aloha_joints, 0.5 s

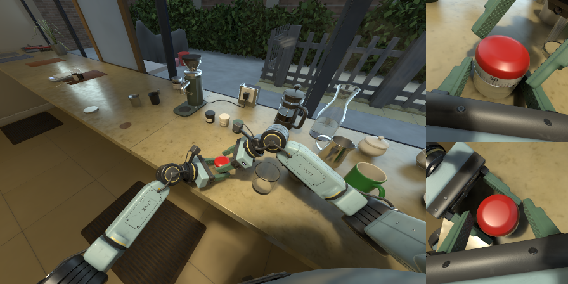R joints 22 36 -26 114 -117 72 -22, 453 -133 60, 34 61 -71, 87 -49 -1, 75. L joints 26 6 -44 86 -113 45 -48, 454 -129 18, 23 -90 -37, -97 -25 0, 70. Torso joints 370. Camera 103 -18 488, 72 -16 -67, -21 -98 0
[0.457, 0.111, -0.760, 1.494, -1.976, 0.791, -0.831, 0.64, 0.392, 0.628, -0.460, 1.982, -2.049, 1.254, -0.387, 0.68, 0.370]

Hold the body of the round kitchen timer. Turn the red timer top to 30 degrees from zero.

[0.450, 0.145, -0.754, 1.540, -1.954, 0.816, -0.829, 0.71, 0.396, 0.659, -0.438, 2.010, -2.009, 1.271, -0.397, 0.68, 0.370]
